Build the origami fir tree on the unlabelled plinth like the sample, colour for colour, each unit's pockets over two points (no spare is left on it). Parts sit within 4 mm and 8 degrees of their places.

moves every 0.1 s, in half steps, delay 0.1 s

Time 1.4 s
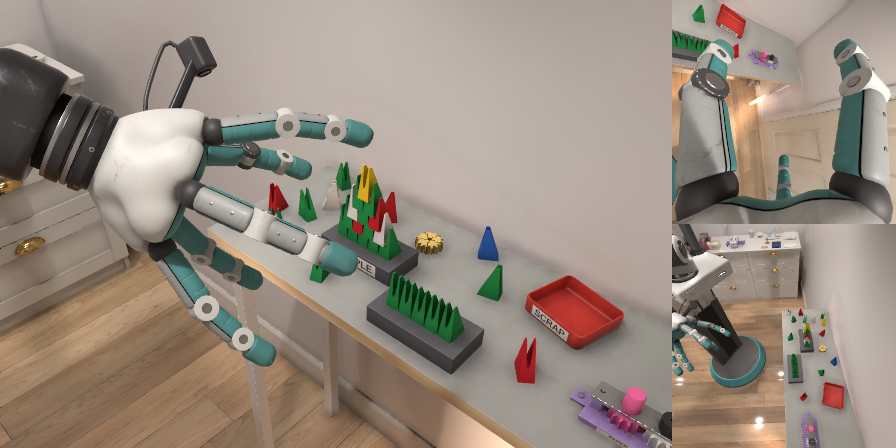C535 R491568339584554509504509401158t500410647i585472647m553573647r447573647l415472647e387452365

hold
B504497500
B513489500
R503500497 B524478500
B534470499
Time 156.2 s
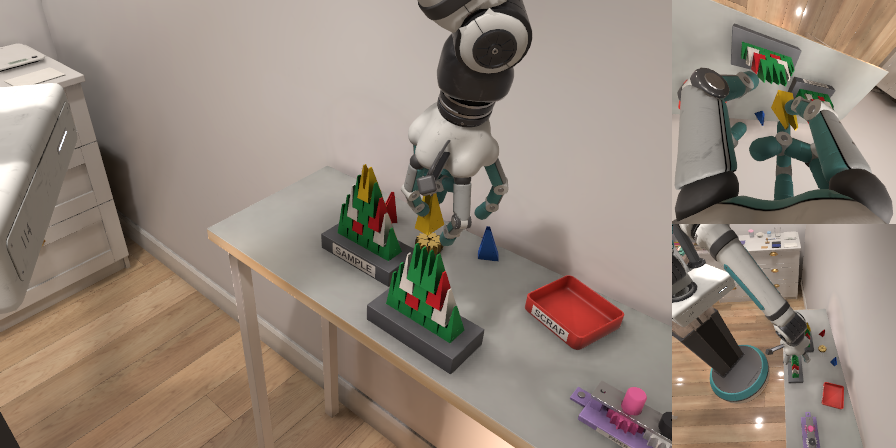C535 R530606407490596525482473595045t500443646i515495649m488483593r492511648l441481648e463476373

R500516489
R498512495
R497508497
hold
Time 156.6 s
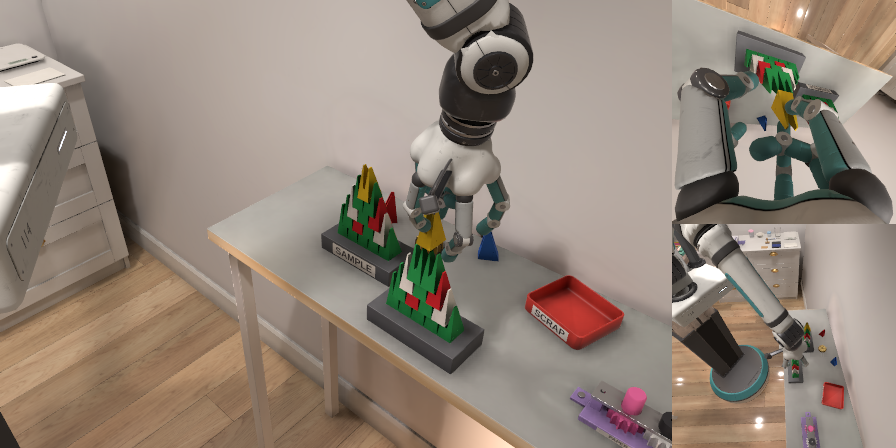C535 R530610405490596525482474595045t500443646i515495649m488483593r492511648l441481648e465478372

hold
R498498499
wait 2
R500500500499496497500
R499502502495494496500
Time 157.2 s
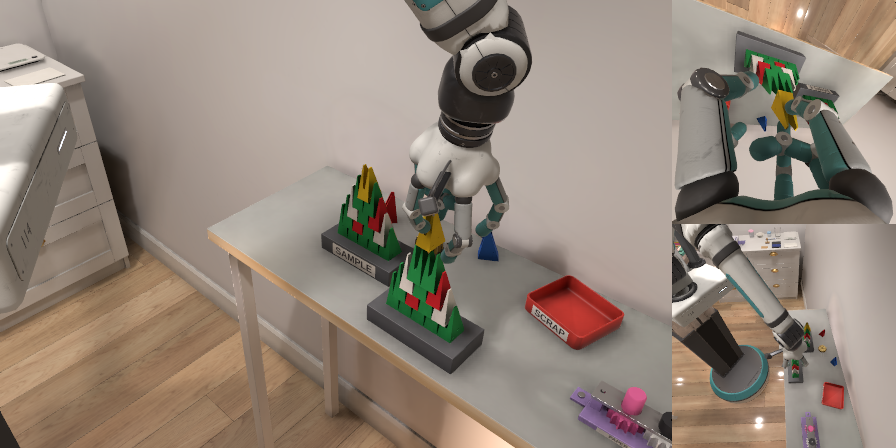C535 R530610405490596525482474595045t500443646i515495649m488483593r492511648l441481648e465478372

R499512502494496498500
R498522499498498499500
R499528497
R499528497
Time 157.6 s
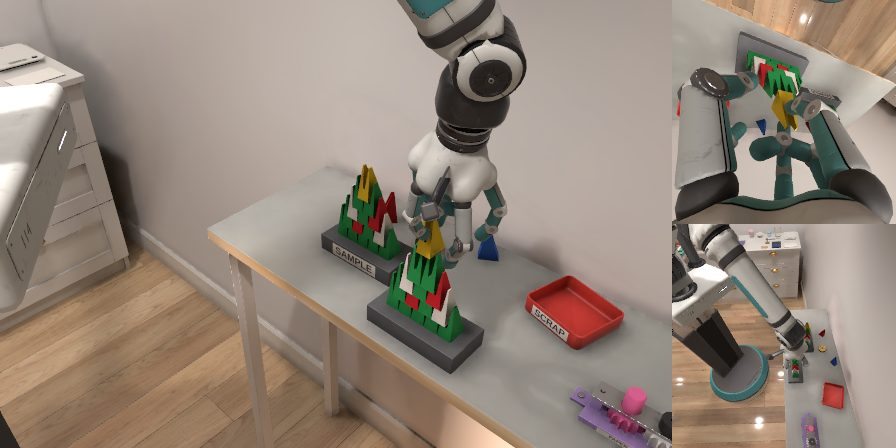C535 R530614406491597522479477595045t500443646i515495649m488483593r492511648l441481648e466480374

R497526497
R499522497
R499516497
R499510497
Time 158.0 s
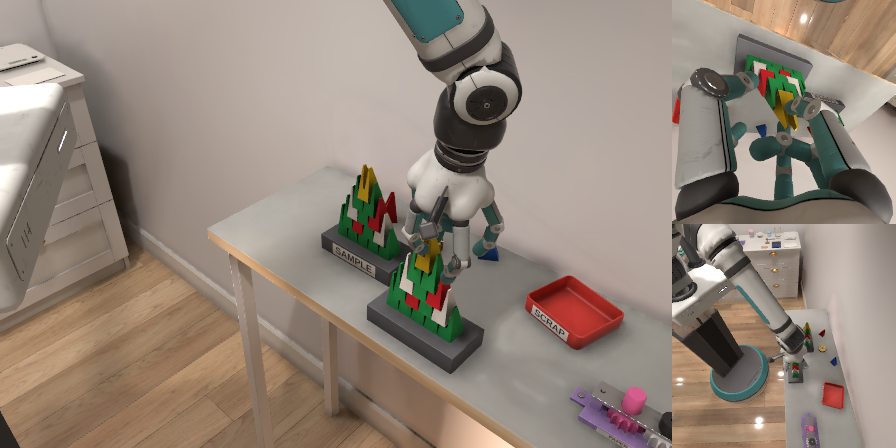C535 R530620406491597522479476595045t500443646i515495649m488483593r492511648l441481648e469483374

hold
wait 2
Ri502499500r499502500l496499499
hold
Rl495499499
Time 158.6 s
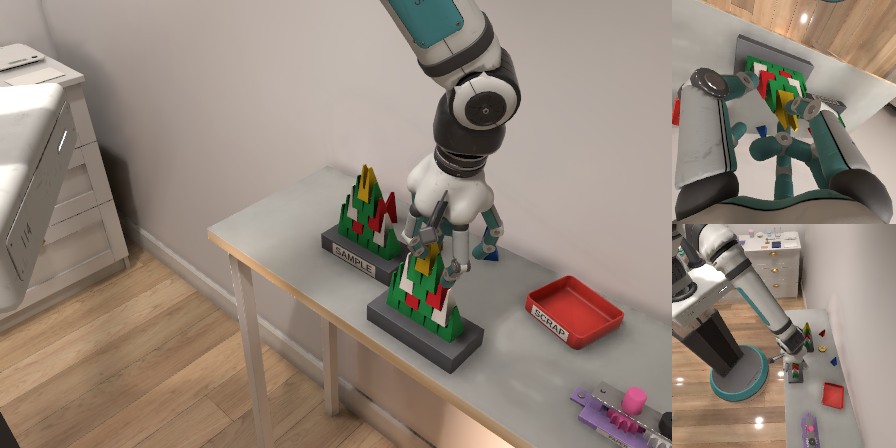C535 R530621406491597522479476595046t500443646i515495649m488483593r491511648l441481648e470484374

Ri502499500r498502500l495498499
Ri502499500l495498499
Ri502499500r499502500
Ri502499500r499502500
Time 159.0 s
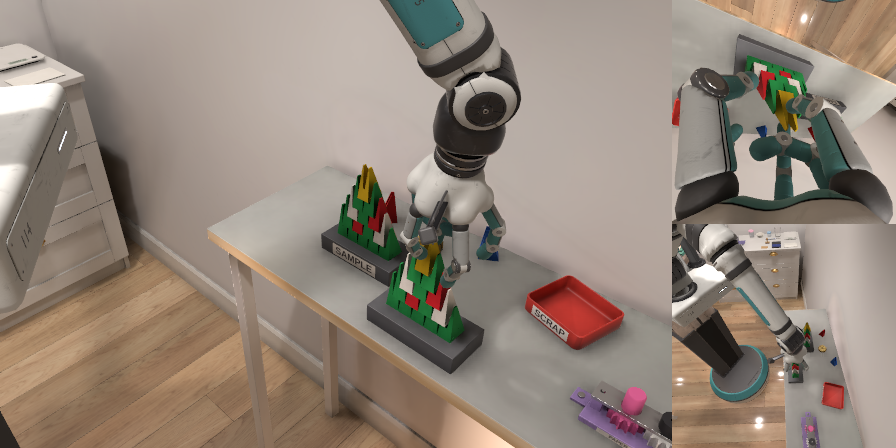C535 R530621406491597522479476595047t500443646i517494649m488483593r490513648l435479647e470484374

Ri502500500r499502500
Ri502500500r499502500l499500500
Ri502500500r499502500
Ri502499500r499502500
Ri502499500r499502500
Ri502499500r498502500
R499490497i502499500
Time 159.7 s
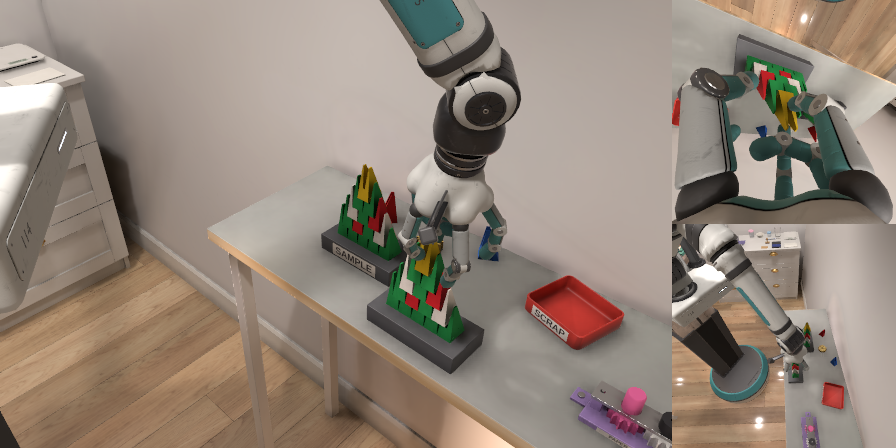C535 R530621406491597522479476595050t500442646i521493648m488483593r488517648l432478647e470484374

R497480497i502499500r498502500
R495470496i502499500
R494462498i502500500r499502500
R489456496i502500500r499502500
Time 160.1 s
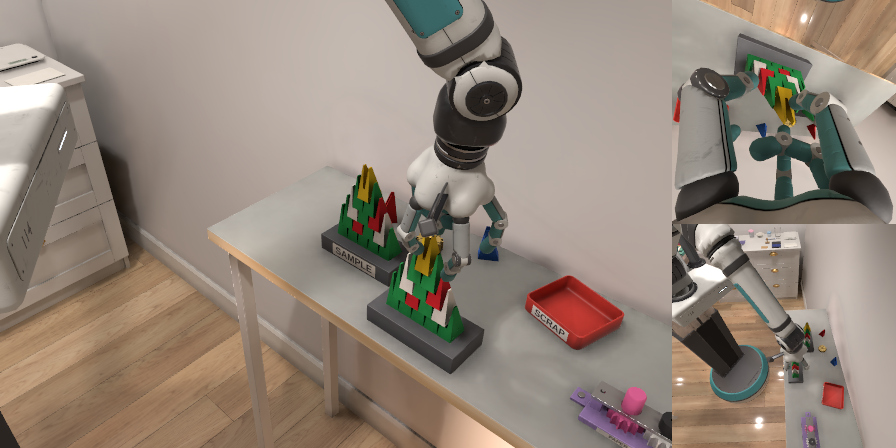C535 R530617406491597522479476595052t500442646i523492648m488483593r486519648l432478647e468482374

R486450492i502500500r499502500
R480450490i502499500r499502500
R473454487i502499500r499502500
R467460487
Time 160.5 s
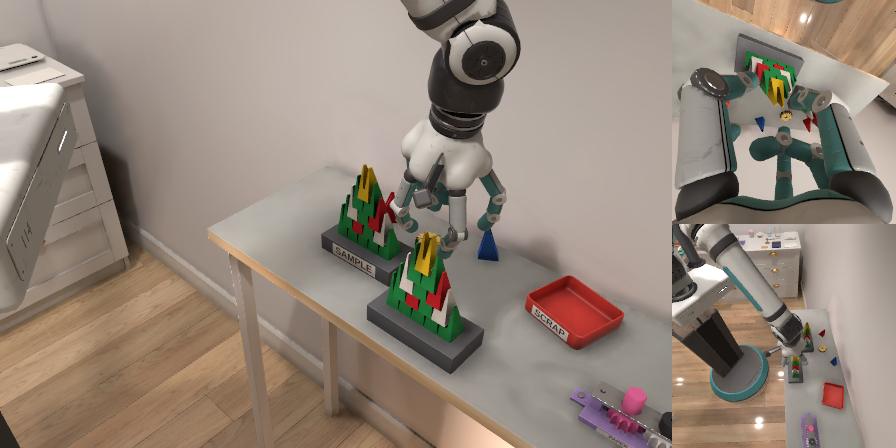C535 R527607405492597522479477595053t500442646i525492648m488483593r485521648l432478647e462475372

R461466484i501500499r499501499
R456472480r500500499
R454478480i500500499
R455484482i499500499
